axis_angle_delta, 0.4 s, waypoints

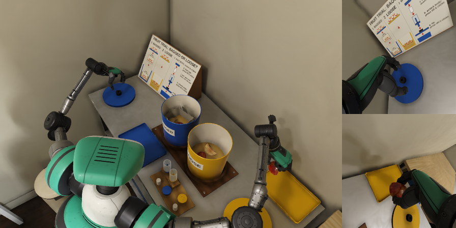R 612 -457 957, -4 6 -100, 20 -98 -6, 31, tips 15 23 124, 24 69 125, 6 69 125, -10 42 56, -22 42 51. L 626 454 934, 0 1 -100, -100 5 0, 60, tips 15 -9 124, 24 -84 125, 6 -84 125, -10 -40 66, -21 -40 59. Base. Camera -71 -400 1898, 54 37 -76, 57 -82 0

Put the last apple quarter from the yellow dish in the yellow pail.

right position: 0.1 13.3 7.5; rotation: 0.15 0.06 0.99 23.2; gripper: 1.6; thumb: 0.1 1.6 -0.4; index: -0.1 -0.9 -0.2; middle: -0.1 -0.7 -0.2; ring: 0.0 0.0 0.0; little: 0.1 -0.1 0.1
left position: 0.0 0.0 -0.1; gripper: 6.0; thumb: 0.0 0.1 0.0; index: 0.0 0.0 0.0; middle: 0.0 0.0 0.0; ring: 0.0 0.0 0.0; little: 0.0 0.0 0.0
